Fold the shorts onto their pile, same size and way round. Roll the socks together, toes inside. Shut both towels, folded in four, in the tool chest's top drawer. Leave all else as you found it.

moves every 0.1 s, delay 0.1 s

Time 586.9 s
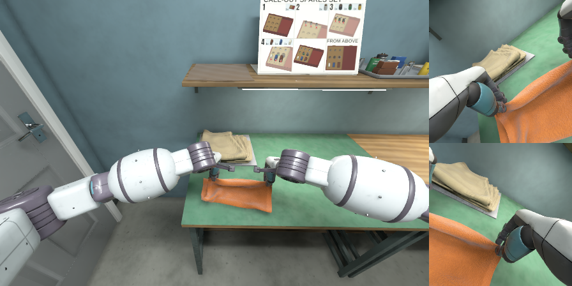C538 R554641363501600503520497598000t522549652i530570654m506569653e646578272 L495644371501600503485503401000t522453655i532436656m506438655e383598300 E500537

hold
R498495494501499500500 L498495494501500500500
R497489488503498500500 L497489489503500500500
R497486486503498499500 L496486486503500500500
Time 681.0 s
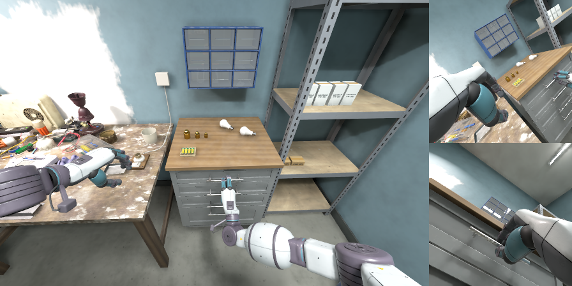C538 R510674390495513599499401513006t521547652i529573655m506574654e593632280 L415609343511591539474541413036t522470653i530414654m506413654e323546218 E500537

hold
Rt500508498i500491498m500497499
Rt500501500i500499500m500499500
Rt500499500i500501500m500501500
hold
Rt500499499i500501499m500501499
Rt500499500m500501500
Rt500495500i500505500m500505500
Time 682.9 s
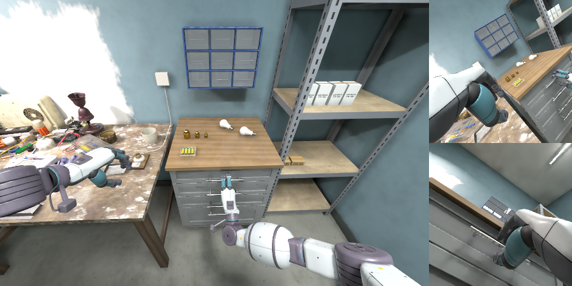C538 R510674390495514599499401514036t521530653i529587655m505586654e592632280 L415609343511591539474541413036t522470653i530414654m506413654e323546217 E500537

hold
hold
R501500495t500497500i500502500m500503500e503498500
R501500485t500495500i500504500m500504500e507499497
R501500479
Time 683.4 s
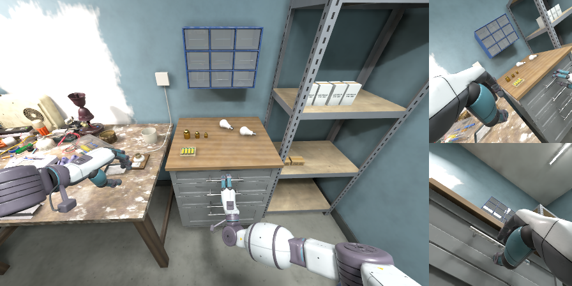C538 R510674389495514599499401514037t521530653i529587655m505587654e593632280 L415609343511591539474541413036t522470653i530414654m506413654e323546217 E500537

R500501477
R500500478
R501500479
R504498477499500500500t501497500i500502500m500503500
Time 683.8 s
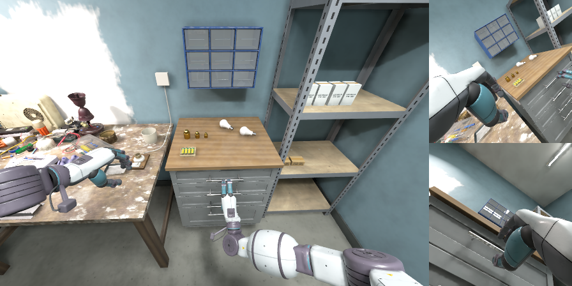C538 R510674380496514599499401514045t521526653i529591655m505590654e597632277 L415609343512591539474541413036t522470653i530414654m506413654e323546217 E500537

R507494473497500500500t501494500i500506500m500506500e521495490
R511491471496500500500t500493500i500507500m500508500
R512490471496500500500
R512491471496500500500t500497500
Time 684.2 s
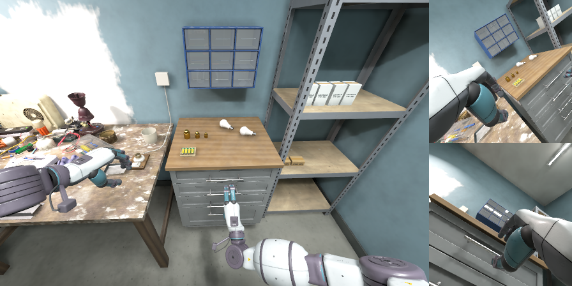C538 R513672368496518598499402518055t521521653i529596655m505596654e606631271 L415609343512591539474541413036t522470653i530414654m506413654e323546217 E500537

R512491471496500500500e524491486
R513489473496500500500t500498500i500502500m500501500e525488488
R514486476495500500500t500495500i500505500m500505500
R514485477494500499500t500492500i500508500m500507500
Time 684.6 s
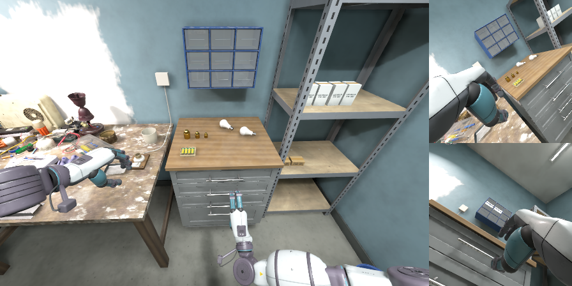C538 R518668355496525597499403525060t521518653i529598655m505599654e617627265 L415609343512591539474541413036t522470653i530414654m506413654e323546217 E500537

R514484478494500499500
R513484478495500500500
R513483479495500500500e522484489
R511487484496500500500e517486493
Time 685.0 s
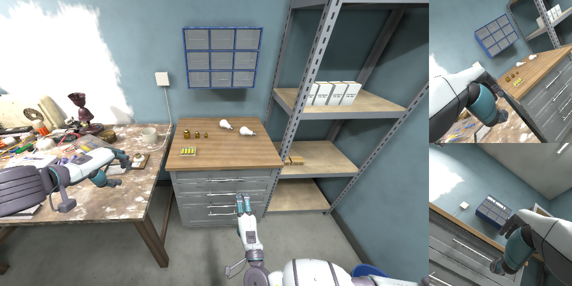C538 R524662345496534594498406534075t521511653i529606655m505605654e628621259 L415609343512591539474541413036t522470653i530414654m506413654e323546217 E500537

R505494493
hold
hold
R500500500
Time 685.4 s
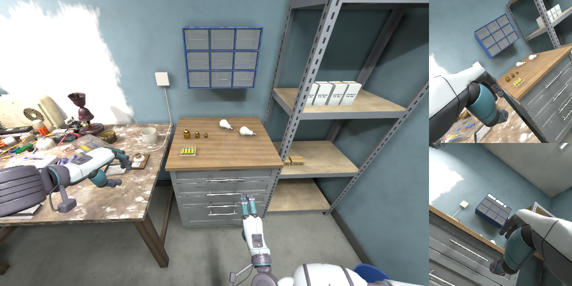C538 R527658341496538593498407537075t521510653i529606655m505606654e632617257 L415609343511591539474541413036t522470653i530414654m506413654e323546217 E500537

hold
hold
hold
hold
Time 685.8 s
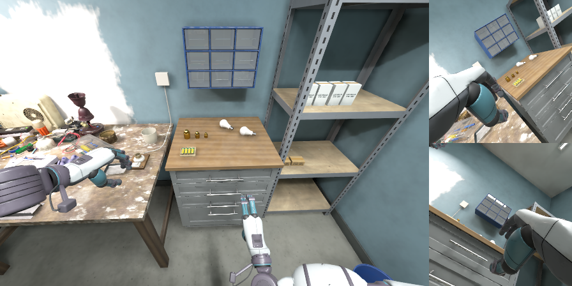C538 R527658341496537593498407537075t521510653i529606655m505606654e632617257 L415609343511591539474541413036t522470653i530414654m506413654e323546217 E500537

hold
hold
hold
hold
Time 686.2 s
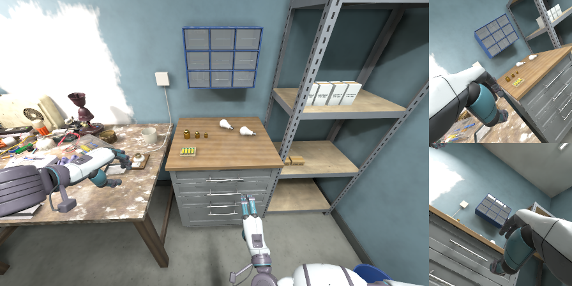C538 R527658341496537593498407537075t521510653i529606655m505606654e632617257 L415609342511591539474541413036t522470653i530414654m506413654e323546217 E500537

done
